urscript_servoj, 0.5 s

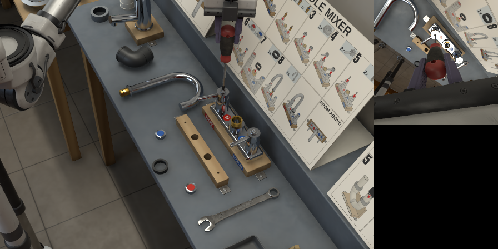R joints -39 110 71 92 66 106 59, 714 -105 293, -3 -4 -100, 87 -50 0, 31. Torso joints 606. Base. Camera 214 -896 1108, 29 57 -77, 90 -45 0
servoj([-0.6760, 1.9133, 1.2387, 1.6141, 1.1529, 1.8429, 1.0301])
rq_move(183)
set_torso([0.606])
set_base([0.000, 0.000, 0.0000])

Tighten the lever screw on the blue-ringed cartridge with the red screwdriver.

servoj([-0.6779, 1.9025, 1.2482, 1.6245, 1.1629, 1.8325, 1.0293])
rq_move(254)
set_base([0.000, 0.000, -0.0001])
